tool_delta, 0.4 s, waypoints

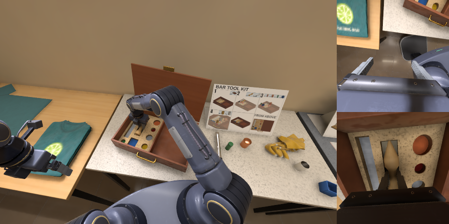R -175 727 485, 1 100 0, 94 -1 -34, 21. L -392 464 134, 0 100 0, 99 0 -11, 110. Base. Head -14 50. Camera 765, 0 77 64, 100 0 0

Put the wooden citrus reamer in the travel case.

R500500501501500500515 L500500500500500500500 B500500500
